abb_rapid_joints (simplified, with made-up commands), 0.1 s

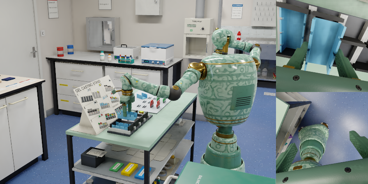R joints 119 51 -90 115 -113 123 -156, 409 -216 237, 0 0 -100, 0 -100 0, 110. L joints 122 132 -87 77 120 -136 37, 21 745 98, 1 0 -100, 69 -72 0, 56. Torso joints 330. Base. Camera -1635 1361 741, 89 -37 -28, -38 -92 0
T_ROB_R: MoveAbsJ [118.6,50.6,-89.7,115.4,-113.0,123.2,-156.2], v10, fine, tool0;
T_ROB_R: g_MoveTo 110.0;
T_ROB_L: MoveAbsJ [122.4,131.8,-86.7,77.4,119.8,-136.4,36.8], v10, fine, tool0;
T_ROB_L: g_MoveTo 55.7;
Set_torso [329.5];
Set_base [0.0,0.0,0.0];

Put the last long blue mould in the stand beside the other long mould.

T_ROB_L: MoveAbsJ [122.9,131.6,-87.4,76.5,119.4,-136.3,35.8], v40, fine, tool0;
T_ROB_L: g_MoveTo 50.7;
